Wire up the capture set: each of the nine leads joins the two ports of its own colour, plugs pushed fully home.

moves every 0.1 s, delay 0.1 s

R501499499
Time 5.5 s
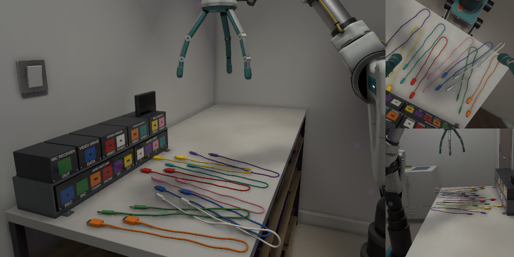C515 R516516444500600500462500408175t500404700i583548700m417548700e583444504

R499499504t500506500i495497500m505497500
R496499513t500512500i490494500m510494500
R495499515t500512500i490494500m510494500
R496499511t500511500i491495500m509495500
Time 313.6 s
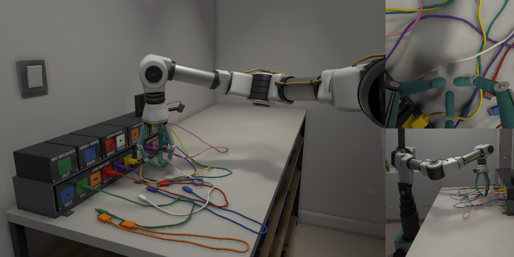C515 R473586479498599514497514401000t500493696i504502695m495502695e559532494

R511488490494479504500t500492503i508505504m492505504
R513492488494479504500t500494502
R514495488494479505500
R514497488495479505500
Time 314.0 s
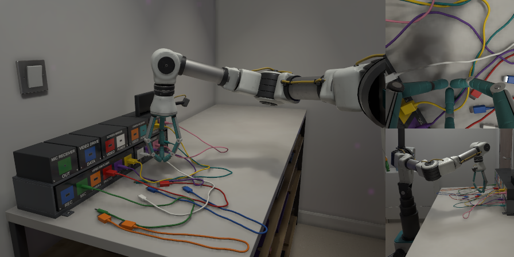C515 R476583476491599506522507403014t500486699i511506699m489506699e567532498

R515499487494479504500
R515501485494480504500
R514506486495483503500
R512511488497488503500
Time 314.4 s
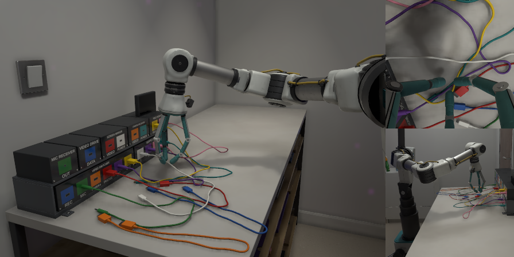C515 R481583471486599496544503410016t500485699i512507700m487507699e574534500

R508509492498493502500
hold
hold
hold
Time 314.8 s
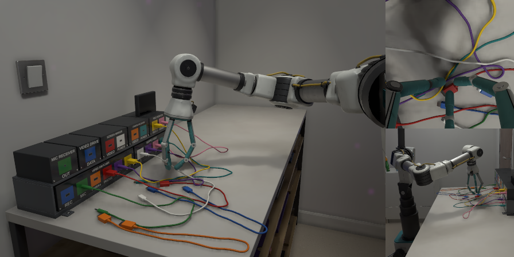C515 R483586469484598492552502414016t500485699i512507700m487507699e577536501

R506508504i499500500
R511517509t500504499i494497498m506497498
R512522509t500501500i499500500m501500500
R507521504t500505499i494497498m506497498
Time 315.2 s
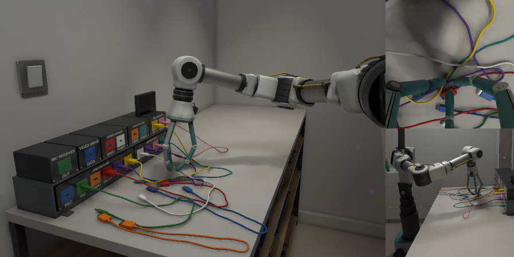C515 R485589470484598492552502414011t500487699i509506699m490506698e581537501

R503518500t500499501i503501501m498501501
R500514498t500501501i499499501m500500501
R500510499t500503500i498499501m501499501
R500508499t500505500
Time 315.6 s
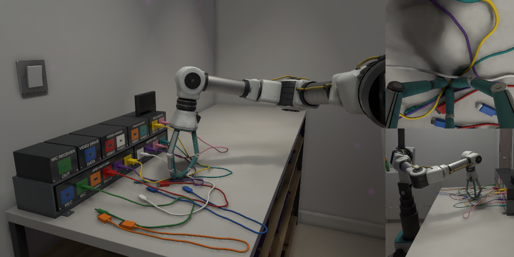C515 R486595471484598492552502414009t500488700i508504698m490506699e582539501

Rt500505500i498499501m504498500
R499507499t500504500i503502501m504498500
Rt500505500i503502502m505498500
Rt500506500i504502502m506497500
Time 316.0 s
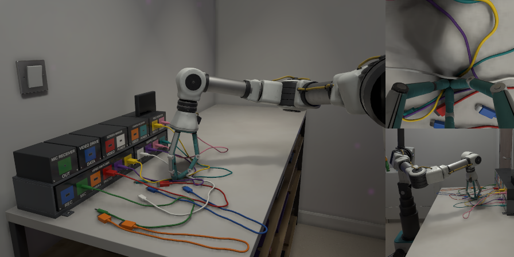C515 R487596472484598493552502414003t500494700i507505697m492505701e582539501

Ri505502503
Rt500503499m503498498
Rt500507497i498497500m510493495
Rt500512495i491493497m516489492
R500505497t500517493i486490495m522487490
R500502497
R502501501i486491495
